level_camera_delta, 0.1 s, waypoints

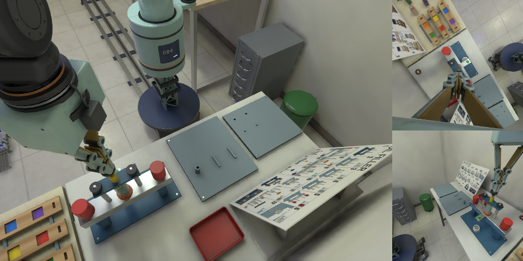R -201 454 212, 0 100 0, 17 0 99, 0. Base. Camera 764, 0 83 56, 100 0 0

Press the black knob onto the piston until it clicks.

R500502500500501500501 B500500500
